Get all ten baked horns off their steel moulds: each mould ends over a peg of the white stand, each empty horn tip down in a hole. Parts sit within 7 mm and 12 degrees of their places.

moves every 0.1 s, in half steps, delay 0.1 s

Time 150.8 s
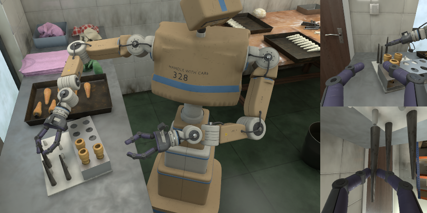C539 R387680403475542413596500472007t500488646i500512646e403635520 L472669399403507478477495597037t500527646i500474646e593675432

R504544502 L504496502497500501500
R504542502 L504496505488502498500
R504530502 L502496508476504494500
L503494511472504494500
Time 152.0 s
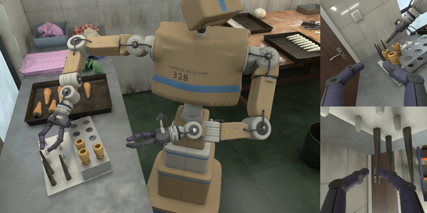C539 R387683416474549417594492466021t500481646i500519646e403626527 L472666405402508482488548587037t500527646i500474646e596670427

R492496582511514474500 L501494514472506494500
R493498585512518473500 L501492514471504496500
R493502589512520470500t500498500i500501500 L502490517471504496500
R492504591512522470500 L502492517472506494500
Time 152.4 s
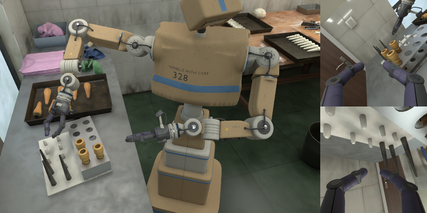C539 R385683434475561425585477453024t500479646i500520646e406611536 L472665408402508484494566574037t500527646i500474646e597668425

R491506597513526468500t500496500i500504500 L500492516469506495500
R494508596513530468500 L500492516471506496500
R494508596513532468500t500495500i500505500 L500492516472506497500
R495506597513532468500 L500492516471506496500
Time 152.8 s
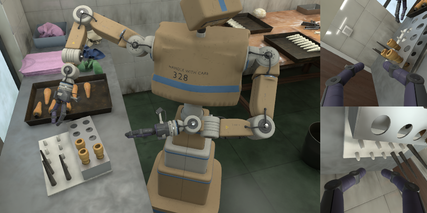C539 R383686456476573436565463433032t500475646i500524646e412599543 L471664412401509487500582558037t500527646i500474646e597666424

R495506599513534468500t500495500i500505500 L500492516471506496500
R496508600511538467500 L500490516471508496500
R496506596511540467500t500495500i500506500 L499492515472508497500e496478486
R498504592510542469500i500504500 L499492515472506497500
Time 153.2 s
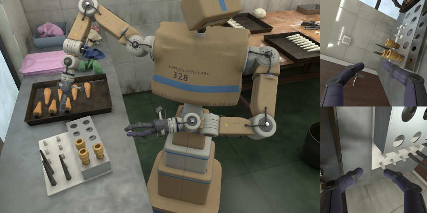C539 R381688478479584449533457416042t500470646i500529647e419591549 L470663415401510490505592538037t500527646i500474646e597662421

R498504592510542469500t500497500i500504500 L499492515471506496500
R500504593510542469500t500498500 L499492518470506497500
R501504596510546469500 L498492517470506497500
R501502591509546471500 L498492517472506497500
